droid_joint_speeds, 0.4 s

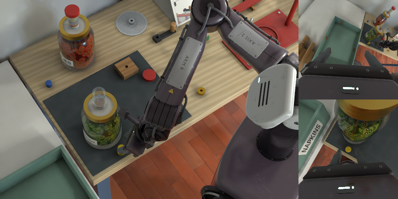R joints 104 8 -114 115 -66 -24 1, 429 31 78, 46 11 -88, 23 -97 0, 44. L joints 92 142 -48 135 -76 47 -78, 262 418 353, 63 -27 -73, -13 -96 24, 110. Torso joints 751. Base. Camera 42 554 1433, 26 -44 -86, -82 -57 4

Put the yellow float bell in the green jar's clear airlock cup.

[-0.05, -0.02, -0.04, -0.08, 0.06, -0.03, -0.07, 0.60, 0.00, 0.00, 0.00, 0.00, 0.00, 0.00, 0.00, 0.00, 0.000, 0.000, 0.000, 0.000]
